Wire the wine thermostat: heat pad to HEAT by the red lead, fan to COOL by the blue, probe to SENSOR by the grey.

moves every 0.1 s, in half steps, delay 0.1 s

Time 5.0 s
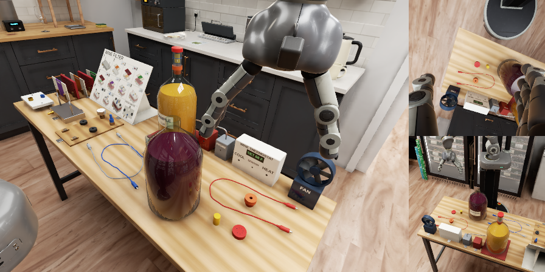C534 R527545329500600500407500536152t500408676i530590678m500590678r470590678e444439290

hold
Ri500503499r500503499
Ri500513494r500513494
Ri500520490r500520490
Ri500528483r500528483
Ri500521485r500521485
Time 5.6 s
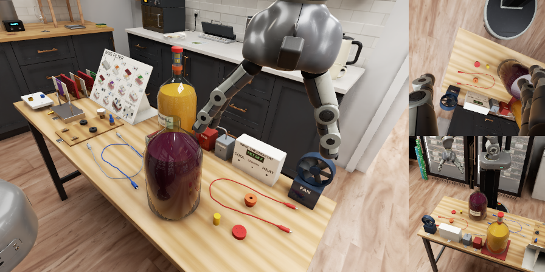C534 R527545329500600500407500536152t500408676i530606671m500590678r470606671e444439290

Ri500511491r500511491
Ri500505496r500505496
hold
Rt500501500i500507494m500499500r500507494
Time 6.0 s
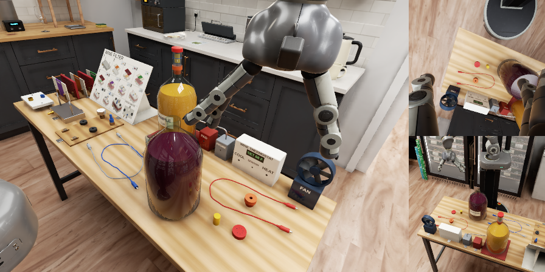C534 R527545329500600500407500536152t500407676i530619662m500590678r470619662e444439290

R502502504500498500500t500509500m500491500
R504506508498492499500t500512500m500488500
R509522518497484500500t500511499m500489499
R511544527494476501500t500509499m500490499
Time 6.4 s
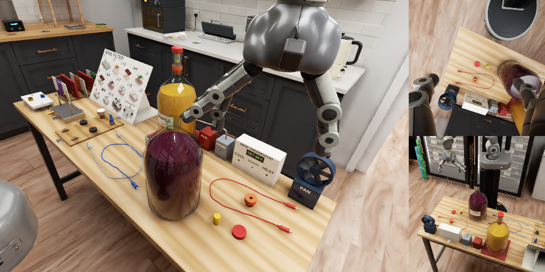C534 R528546330500600499405500532139t500417677i530625657m500579679r470625657e445440290

R516568537493468499500t500507500m500489500
R520588545493462496500t500507500m500488500
R520598548493458496500t500507500m500488500
R521602551493456496500t500507500m500488500
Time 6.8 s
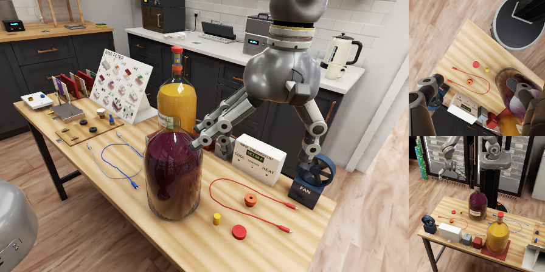C534 R532562339501600494400502507116t500426676i530625657m500566678r470625657e459445291

R522604552491454495500t500508500m500488500
R522606552492454494500t500508500m500488500
R522606552494456492500t500509499m500488497
R522604549494456492500t500509500m500488492e562560541
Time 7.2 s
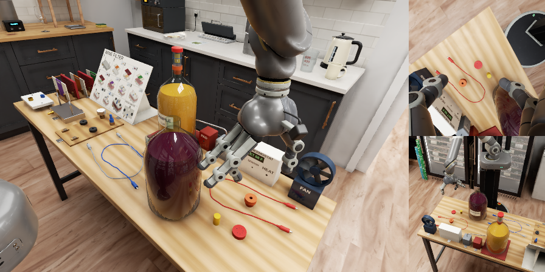C534 R537586350507599489404503472093t500434676i530625657m500551678r470625657e476456298

R522604549496454492500t500510500m500487486
R522604549496456492500t500510500m500488485
R520598545496460492500t500510500m500489490
R518586541498464490500t500509498m500490496
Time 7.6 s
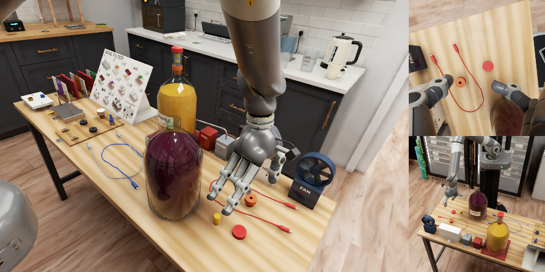C534 R542609361515598488419505441065t500445676i530625657m500534662r470625657e490471308

R513568531499470492500t500512490m500494499
R509548520499478494500t500512486m500495500
R507528511499488494500t500511485m500495500
R503510505t500511490
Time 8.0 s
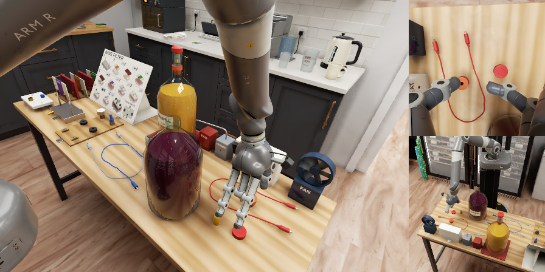C534 R545623367521597490433507426042t500460666i530625657m500526660r470625657e495482317

Rt500508495
Rt500507499
Rt500505500
Rt500506500
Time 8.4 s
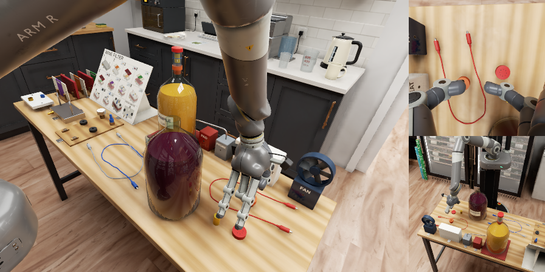C534 R545623368522597491433508426029t500470658i530625657m500523660r470625657e495482318

Rt500504499i500499501m500496498r500499501 B503500494
Rt500503500i500499500m500501500r500499500 B512500479
R501502498t500502499i500499501m500496498r500499501 B522499461
Rt500501501i500502498m500502501r500502498 B527499451
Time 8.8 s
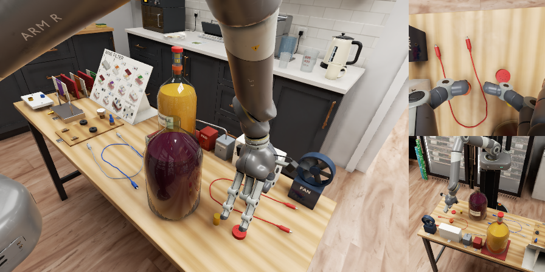C534 R550623365522597490430509429023t500474658i530623659m500521659r470623659e497482318

R503502500t500501500 B527499452
Ri500503497r500503497 B521499462
B511500479
hold
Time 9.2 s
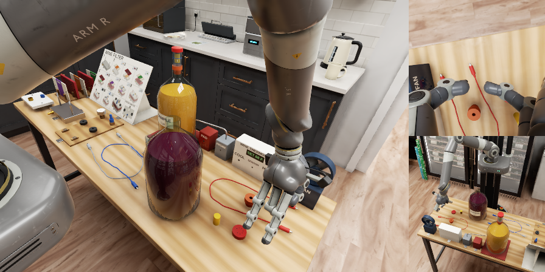C534 R565623355520597487421508439024t500475658i530623659m500522660r470623659e506482315

R497496500i500503497r500503497
R499498502
hold
hold
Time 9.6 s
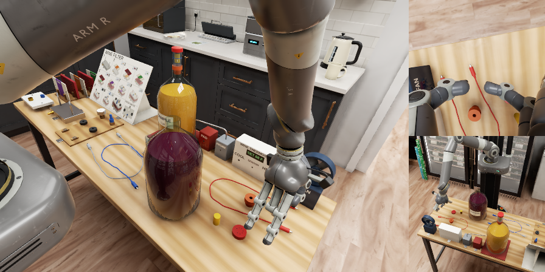C534 R565623355520597487421508439024t500475658i530622659m500522660r470622659e507482315

hold
R502520504497496503500
R504542508495492506500
R505562512491488508500
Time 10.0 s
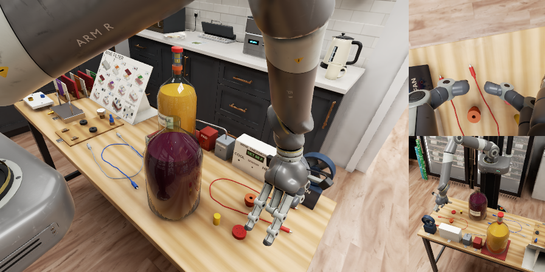C534 R565626356519597486423506437024t500475658i530622659m500522660r470622659e508484316

R505572512491486508500
R504578511492490506500
R504574508495492503500
R502558504
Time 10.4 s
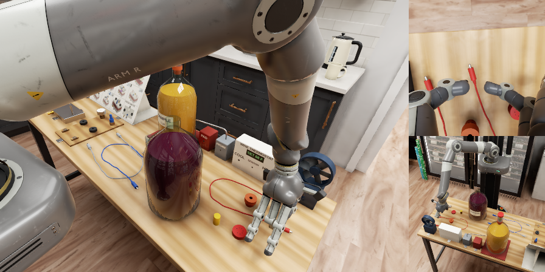C534 R566642358514597481428497431024t500475658i530622659m500523660r470622659e513498322

R499538502
R500518500
R500504500500500500500
Rr500502498
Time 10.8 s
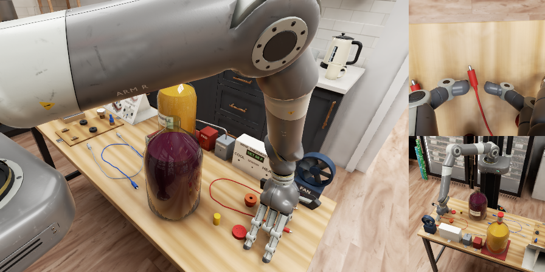C534 R566649359515597481429497430024t500475658i530622659m500523660r470623659e515505325

R500500500r500504496
Rt500504500i500502498m500496500r500503498
R500502500t500505500m500495500
R499504502m500495500
Rt500504500i500503497m500495500
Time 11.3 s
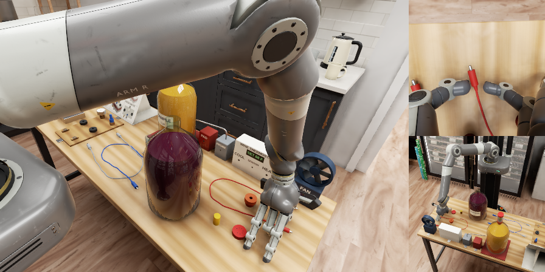C534 R566650359514597481429497430018t500478658i530622660m500520660r470624658e515506325

R500502500m500495500
Rt500503501m500495500
Rt500503501m500495500
Rt500503500m500495500
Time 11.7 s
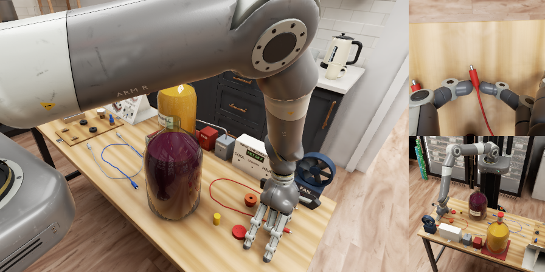C534 R566650359515597481429497430009t500481657i530621661m500514660r470625657e515506325

Rt500499500m500499499
Rt500501499i500502498m500496497r500497503
Rt500504497i500498502m500492495r500493506
Rt500505497i500494505r500493506
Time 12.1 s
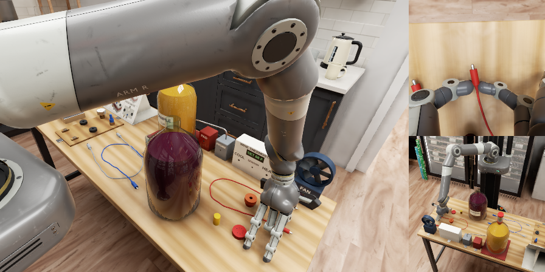C534 R566650359515597481429497430006t500482657i530620661m500512660r470624657e515506325

Rt500506498i500493506m500492496r500492506
Ri500492506m500492496r500492506
Ri500494504
R502496501i500495503m500491496r500492506
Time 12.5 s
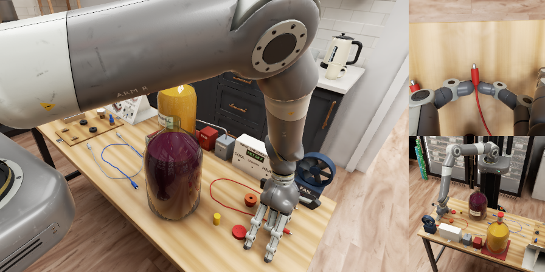C534 R566650359514597480429496430004t500483657i530613667m500511659r470620660e515506325

R502490501t500505497i500496503
R500484500i500494503r500492506
R500478500m500492496r500492505
R500472500t500503498i500499500m500495497r500492505
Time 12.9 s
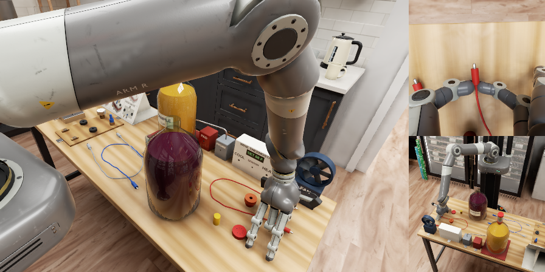C534 R566648359514597480429496430004t500483658i530608670m500511660r470614666e515504325

R500470500t500502499i500508495m500496498r500492505e496480489
R500468500i500511493r500493504e496480489
R500470500i500510494r500494503e495480491
R500474500r500497502
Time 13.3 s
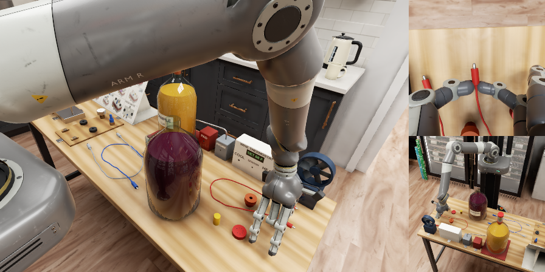C534 R566641359515597481429497430004t500483658i530605672m500511660r470604671e514500323

R500480500
R500490500
Ri500501499r500501500
hold
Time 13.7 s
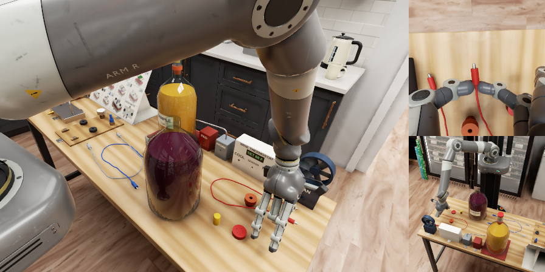C534 R566637359515597481429497430004t500483658i530611668m500511660r470602673e513497322

hold
R496480502500504500500t500504498i500496502m500494497r500499500
R491458505500510500500i500494504
R480436512500522500500i500493504m500493496r500497501
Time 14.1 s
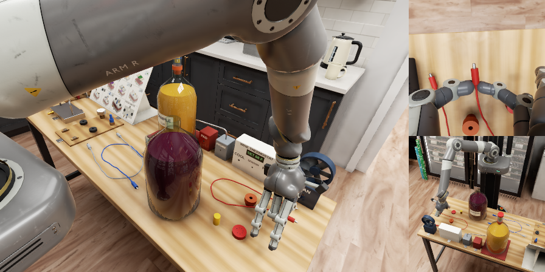C534 R566634359514597480427497431004t500483658i530609669m500511660r470602673e512495321

R469422519502534501500i500493504m500494497r500495502
R463414526503546500500m500493496r500494503
R457414530503556500500t500505497i500495502m500492495
R455420533502560501500t500506496i500496502m500490494
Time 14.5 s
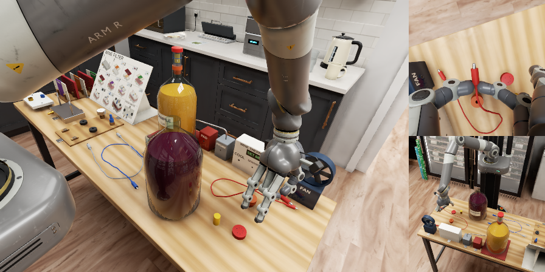C534 R559617364509597479411499455004t500483658i530601673m500511660r470597675e507484322

R456430534503560503500t500507496i500496502m500489494
R460440537503560503500t500508495i500496502m500487492e479474506
R460446537502560501500t500509495m500486492e481478508
R460454537500560500500
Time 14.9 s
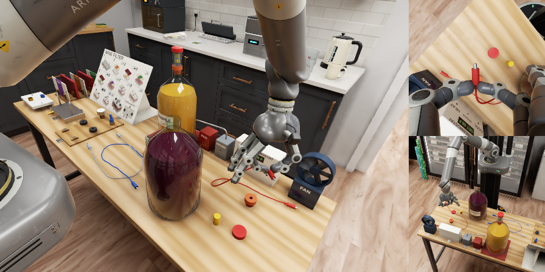C534 R549602371499598480400499500003t500484657i530596676m500511660r470595676e500475324

R461460538501560498500
R463466539503560500500i500499500
R464468538503560500500
R462472536500560500500
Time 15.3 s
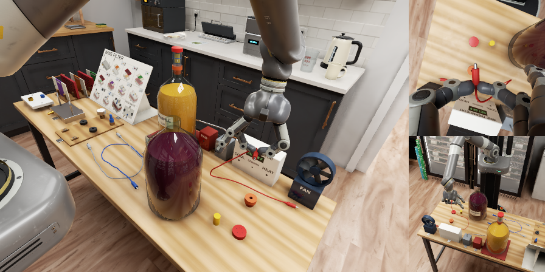C534 R540593380492598483411500545003t500484657i530595676m500511660r470595676e495470327

R460474537500560500500
R457476540501560498500
R454478540501558498500
R450480542501558498500
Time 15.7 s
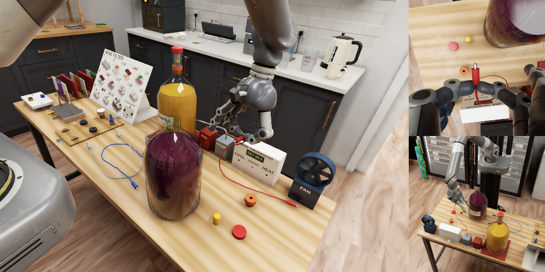C534 R531587389487599489441501580003t500484657i530594676m500511660r470595676e490466330

R450482542500560497500
R444484542500560497500
R440484541501560498500
R438484545500560500500
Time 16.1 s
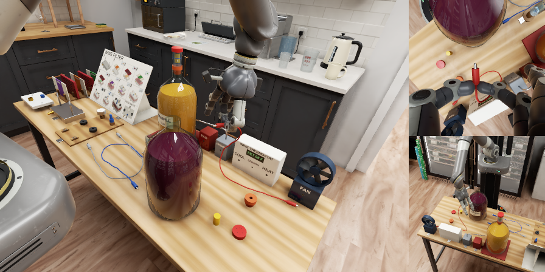C534 R519584398485599496483502599003t500484657i530594676m500511660r470595676e483461333

R434486546498560499500e466480513
R428488547498558499500
R422486547498558499500
R417486548498560499500
